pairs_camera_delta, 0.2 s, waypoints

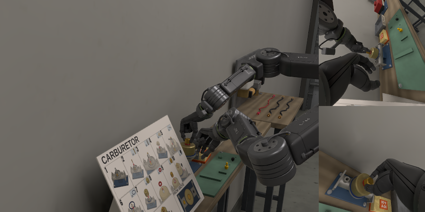R 107 124 1594, -5 97 26, -81 -19 56, 6, tips 13 26 104, 13 53 105, 5 36 54, -8 34 49, -18 34 44. L 144 158 1437, -50 82 30, 12 40 -91, 26, tips 12 -20 104, 20 -59 105, 5 -59 105, -8 -34 55, -18 -33 50. Base. Camera 661, 5 -96 -27

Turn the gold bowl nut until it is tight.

R: position x=+1 y=+0 z=-1 rotation rx=-0.5 ry=+21.9 rz=+6.1 grip=-1 thumb thumb_x=+0 thumb_y=+0 thumb_z=+0 index index_x=+0 index_y=+1 index_z=+0 middle middle_x=+0 middle_y=+0 middle_z=+0 ring ring_x=+0 ring_y=+0 ring_z=-1 little little_x=+0 little_y=+0 little_z=+0 | L: position x=+0 y=-1 z=+0 grip=-1 thumb thumb_x=+0 thumb_y=+0 thumb_z=+0 index index_x=+0 index_y=+0 index_z=+0 middle middle_x=+0 middle_y=+0 middle_z=+0 ring ring_x=+0 ring_y=+1 ring_z=+0 little little_x=+0 little_y=+0 little_z=-1 | base forward=+0 left=+0 turn_left=+0.0
